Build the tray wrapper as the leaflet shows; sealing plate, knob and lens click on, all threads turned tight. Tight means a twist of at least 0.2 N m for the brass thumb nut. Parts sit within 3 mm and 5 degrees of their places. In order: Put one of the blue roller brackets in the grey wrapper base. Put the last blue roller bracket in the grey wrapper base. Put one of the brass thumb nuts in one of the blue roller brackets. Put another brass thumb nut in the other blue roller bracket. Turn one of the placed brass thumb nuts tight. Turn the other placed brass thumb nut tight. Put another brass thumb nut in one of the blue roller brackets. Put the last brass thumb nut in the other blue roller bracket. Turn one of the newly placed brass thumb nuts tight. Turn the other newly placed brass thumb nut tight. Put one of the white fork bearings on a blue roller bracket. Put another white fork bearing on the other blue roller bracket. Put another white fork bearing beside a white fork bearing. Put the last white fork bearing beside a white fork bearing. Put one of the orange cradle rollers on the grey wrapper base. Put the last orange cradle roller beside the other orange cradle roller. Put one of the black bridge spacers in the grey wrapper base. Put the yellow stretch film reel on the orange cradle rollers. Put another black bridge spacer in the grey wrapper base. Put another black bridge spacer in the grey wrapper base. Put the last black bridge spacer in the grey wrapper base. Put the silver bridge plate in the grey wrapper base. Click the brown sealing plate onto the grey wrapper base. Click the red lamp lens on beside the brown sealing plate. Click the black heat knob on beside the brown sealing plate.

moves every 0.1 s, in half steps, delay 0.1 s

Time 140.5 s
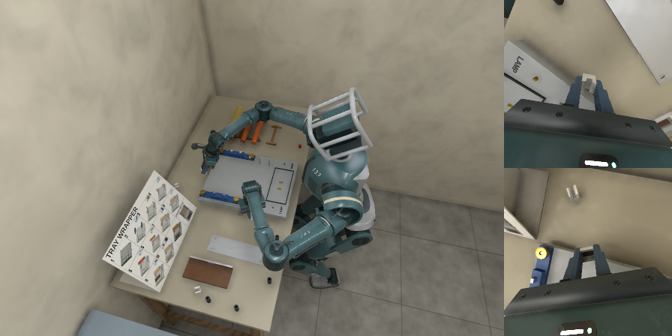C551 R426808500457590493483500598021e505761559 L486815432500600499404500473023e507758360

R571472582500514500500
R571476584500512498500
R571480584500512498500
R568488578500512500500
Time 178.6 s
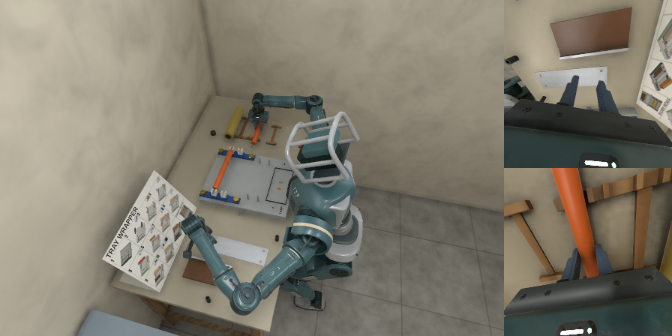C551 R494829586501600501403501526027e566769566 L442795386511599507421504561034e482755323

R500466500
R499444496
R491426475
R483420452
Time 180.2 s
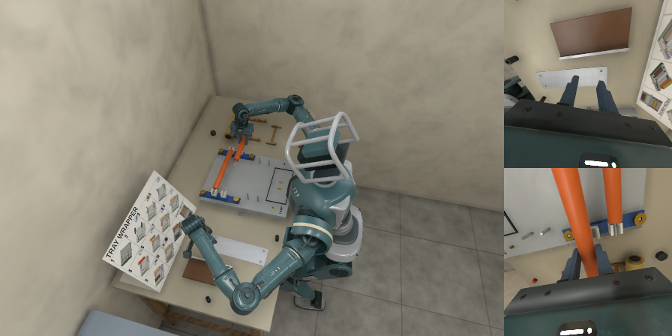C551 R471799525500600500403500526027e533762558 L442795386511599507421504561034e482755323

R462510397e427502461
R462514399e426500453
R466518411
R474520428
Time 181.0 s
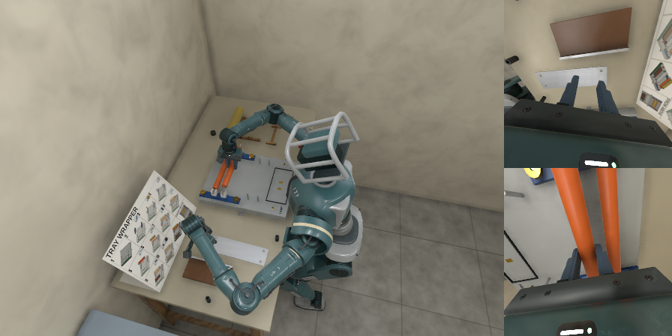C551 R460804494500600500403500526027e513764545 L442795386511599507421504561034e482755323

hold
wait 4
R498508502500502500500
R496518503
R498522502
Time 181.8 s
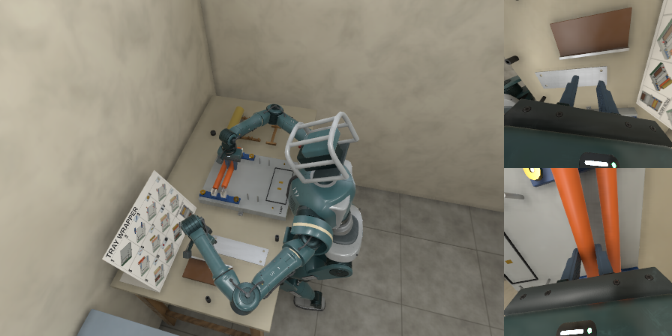C551 R459806495500600500404500526027e513764545 L442795385511599507421504561034e482755323

R498518500502500500500
R500514500
R500514500
R500514500
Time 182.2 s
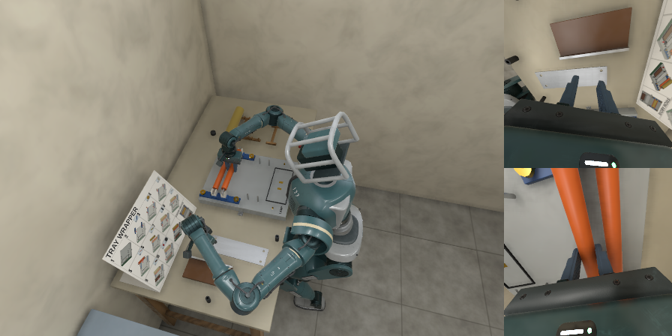C551 R459810495500600501404500526027e513766545 L442795385511599507421504561034e482755323

R500512500
R500510500
R500510502
R500506500
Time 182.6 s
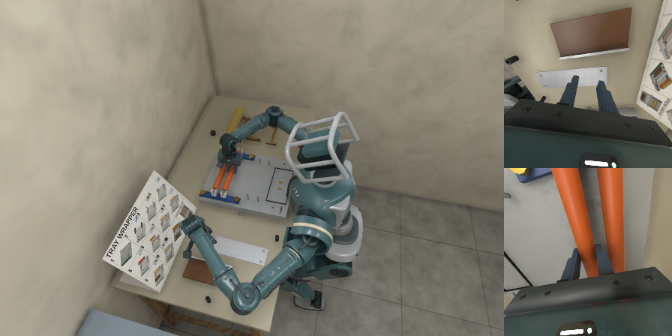C551 R459813495500600501403500526027e514767546 L442795385511599507421504561034e482755323

R500502500
hold
hold
R500500500500500500510 L500500490502504498500
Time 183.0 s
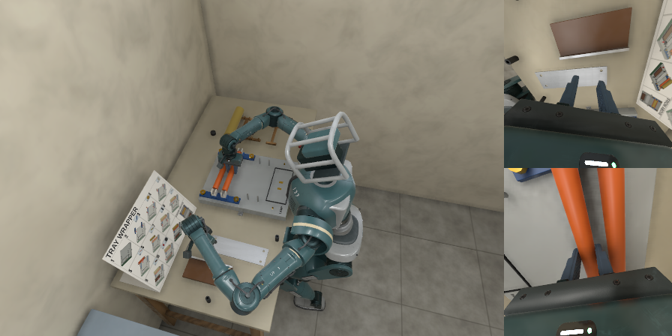C551 R459813495500600501403500526027e514767546 L442795385511599507421504561034e482755323

L499502474503508495500
L500510449507512493500
R500498500 L500524429510518488500
R500496500 L499540413513524485500
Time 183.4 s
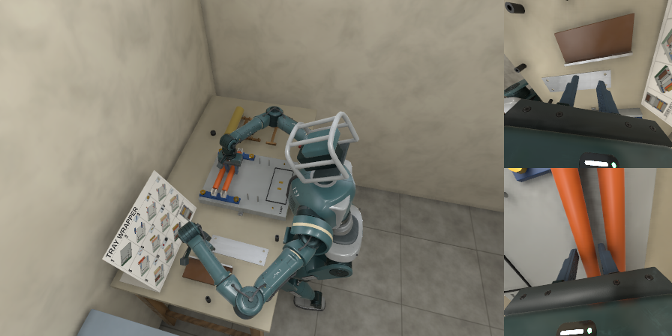C551 R459813495500600501403500526037e514767546 L442798373519597512428506570034e486758319

R500488500 L500552406515526485500
R500472500 L500558406517526484500
R500454500500500502535 L500558408518526486500
R500438508 L500550416514524489500
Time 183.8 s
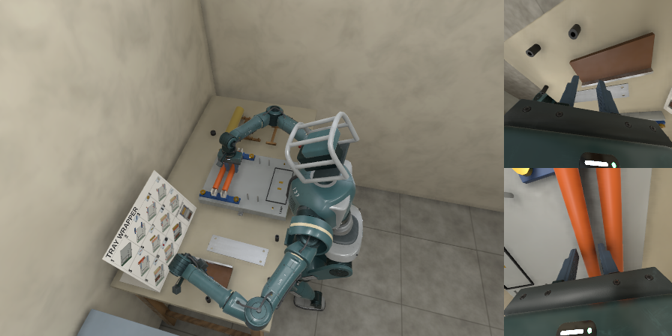C551 R459806495499600501404499526045e513765545 L442810353533592519443503582034e492764313

R500430522501500504500 L501536431513518491500
R498440553501500506500 L499520453509512494500
R497456580502500508500 L501508473506508497500
R497476598502500508500 L500502490
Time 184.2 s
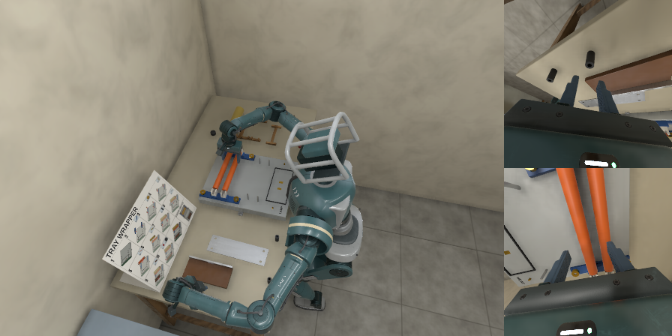C551 R459794508495600502404494526072e518760549 L442814345538590522450499587034e494765312

R496488607502500508500
R497498609502500508500
R496504607504500509500
R495508607504500509500e548504525
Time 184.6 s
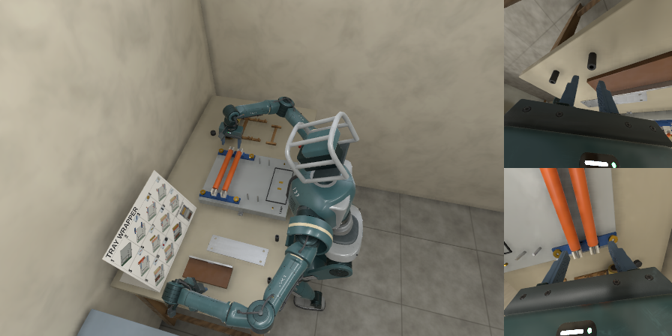C551 R458794528489599503404489526072e529761556 L442814345538590522450500587034e494766312

R496510607504500507500e545504522
R497512609502500508500e542502518
R496514607502500510500
R496514607504500509500
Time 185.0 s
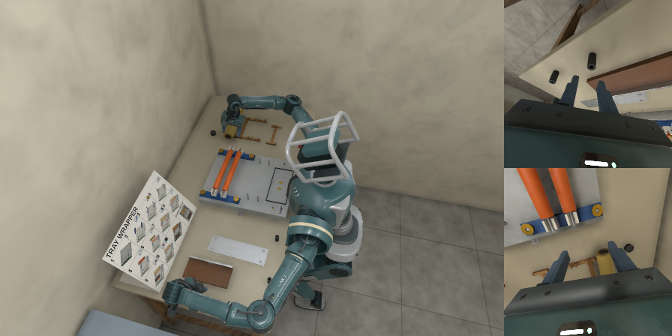C551 R457796551483599504405483526072e538762560 L442814345538590522450500587034e494765312

R496516607504500509500
R496518607502500510500
R496518605502500510500
R496520605504500507500
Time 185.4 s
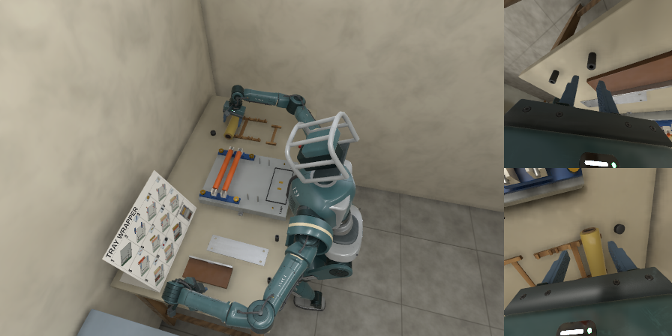C551 R457800574477597505406476525072e542764562 L442814345538590522450500587034e494765312

R496520603504502507500
R495516589502502508500
R497514570502500508500
R499510545
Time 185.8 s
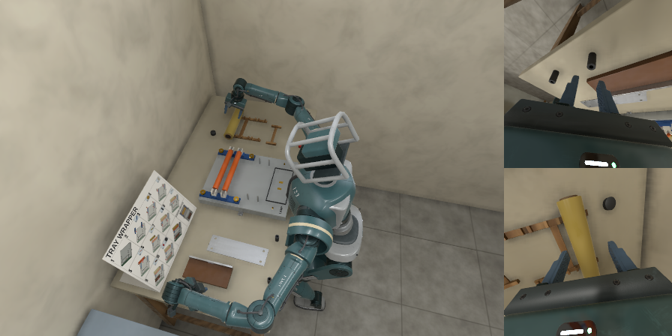C551 R456804593472596507408471525072e540765561 L442814345538590522450500587034e494765312

R499504525502500502500
R498500509
R498500502
hold
hold
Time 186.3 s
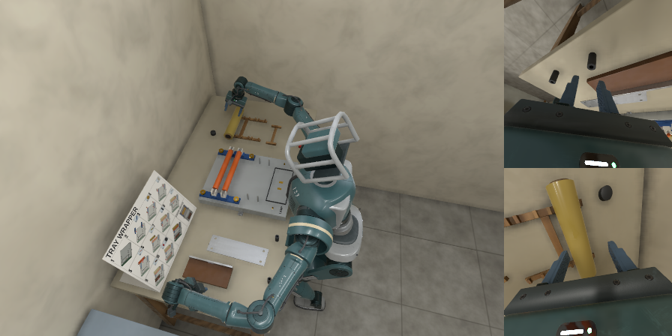C551 R456804597471595507408470525072e539765561 L442814345538590522450500587034e494765312

hold
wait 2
R502522500 L496522499498500498500
R504544499502500498500 L494542499498502498500
R502568502 L494550499
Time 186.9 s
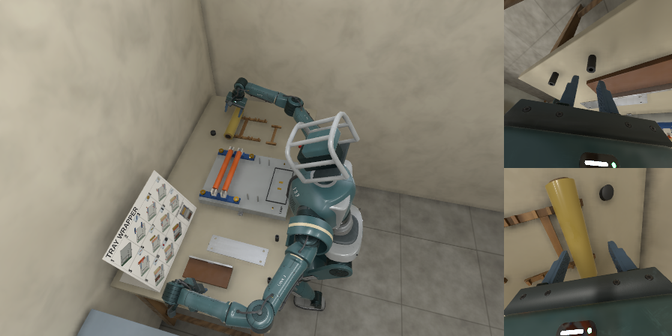C551 R456811597472596508408471525072e540767561 L441820345539590521451501587034e492766313

R502578500502500498500 L496546501500500500475
R502572500 L500532500
R500556500500500500474 L500518500
R500534500
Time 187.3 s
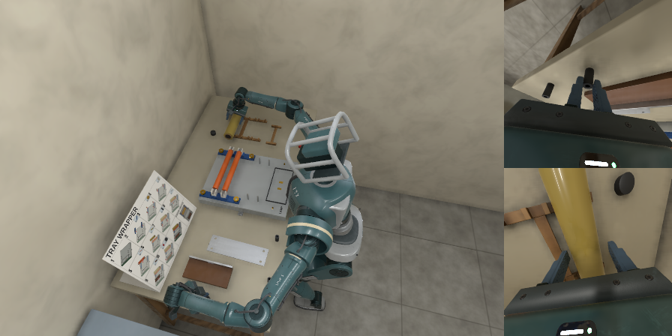C551 R457825597473596508407472525067e540772561 L441825345539590521451501587016e492768314

R500518500 L500506498
R498506500
R500504500 L500504498500500500493
L500500498e500492498
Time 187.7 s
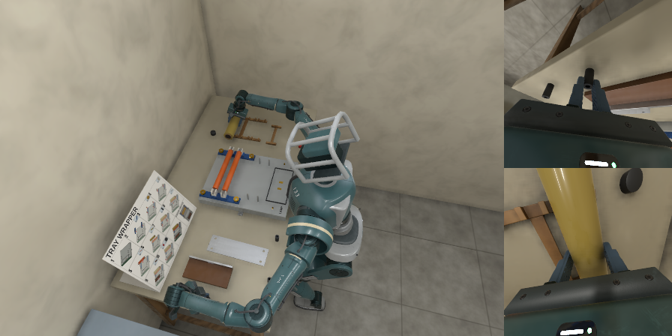C551 R457826597472596508407471525055e540773561 L441825344539590521451501587016e492768314

R500502500 L500492500
R500496500 L502474508498498500500
R500488500 L502458520498494500500
R500464500 L505452544498488502500
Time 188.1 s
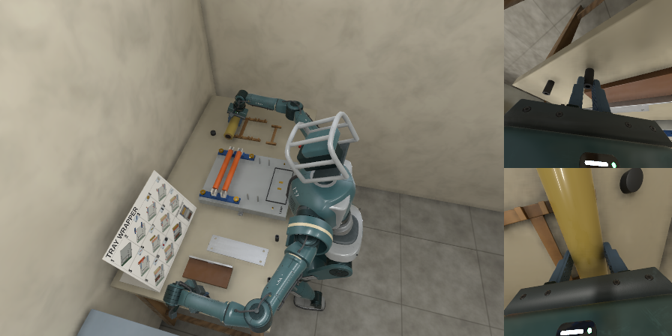C551 R457825597473596508407472525055e540772561 L441820346538590521449502586016e492766314

R499442494 L508456570498484502500
R500428469500500498500 L509460590498480502500
R499428441499500494500 L510464604500478502500
R498434417498500492500 L511470606500478502500
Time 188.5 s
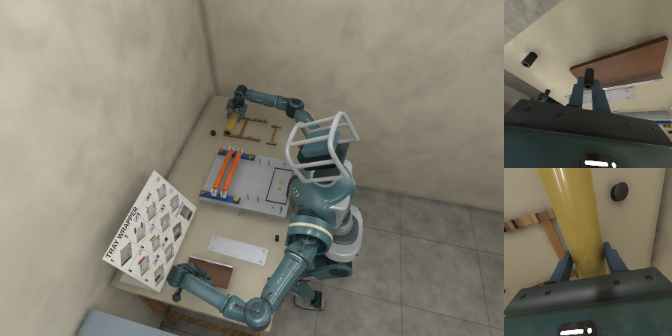C551 R457810588476597508407474525055e541768562 L443811367532591525436502577016e491764315

R499444402496500491500 L511474608500478502500e474490521
R498452396496500491500 L511478608500478500500e472486524
R497456393496498493500 L511480610500478500500e465486531
R496462389496498493500e482482493 L511484610502476502500e466490533
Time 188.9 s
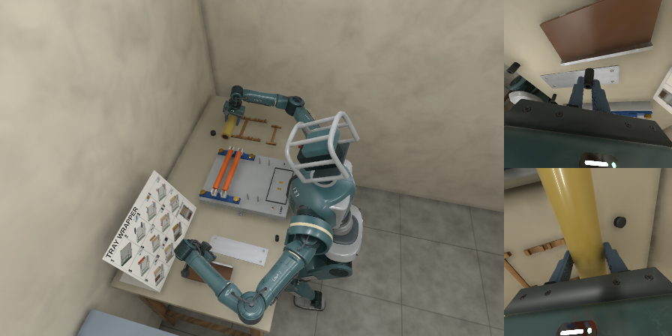C551 R456802569481598507405480525055e540765561 L445807388528592529426502567016e484762320

R496468387496500491500e473482489 L511488610502476502500e463494538
R496470387496500491500e465484487 L511490610502478500500e462488544
R496474387496500491500 L509496610502478500500e459488551
R498478386496500491500 L510500602502478502500
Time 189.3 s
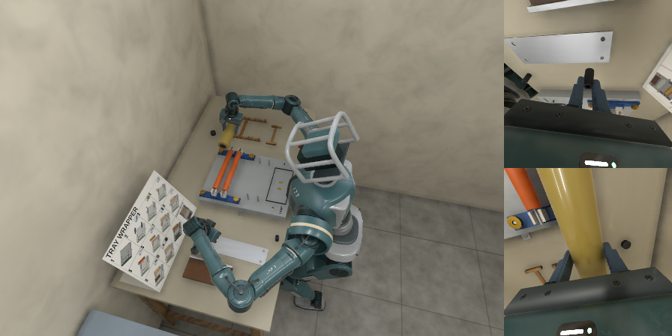C551 R455795545487599504404486526055e533761558 L447805411523591533416501554016e476760330

R498482386496500491500 L509502590502480502500
R496486387496500493500 L506504564502486500500
R496492385496498493500 L504506540502492500500
R498500384496498491500 L501504516
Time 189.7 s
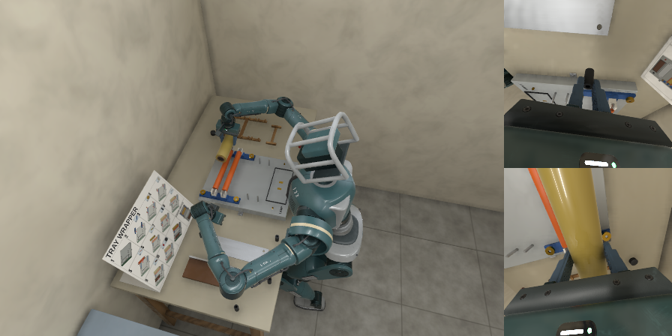C551 R455793521493600502404493526055e523760552 L449806426519591537410501545016e470759337

R496506389496500491500e450484461
R497514403496500493500e458476463 L500500500
R499514421497500494500
R500512447
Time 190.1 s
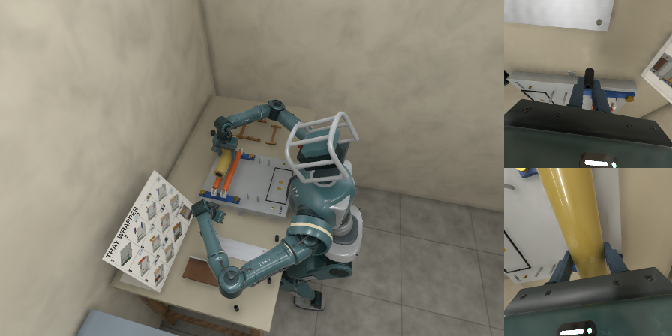C551 R454796498499600500403499526055e513757544 L449806427518591537410500544016e470759338

R499508472
R500504490
hold
hold
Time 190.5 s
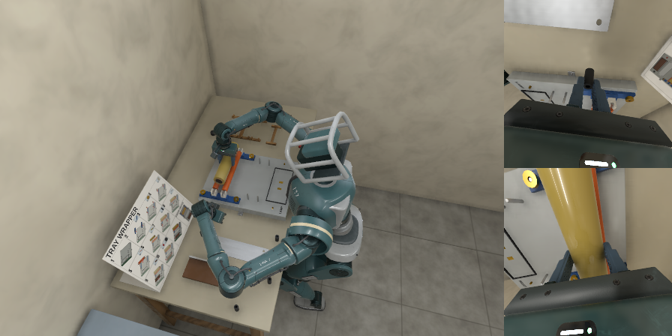C551 R454797496499600500403499526055e511757543 L449806427518591537410500544016e470759338

R500496500500500498500
hold
hold
R500498500
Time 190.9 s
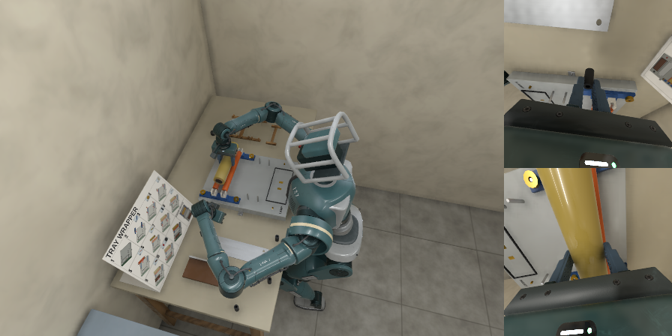C551 R454797496500600500403500526055e511757542 L449806427518591537410500544016e470759338

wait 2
R499510504502500500500
R497520507
R497522505502500500500
R498516502
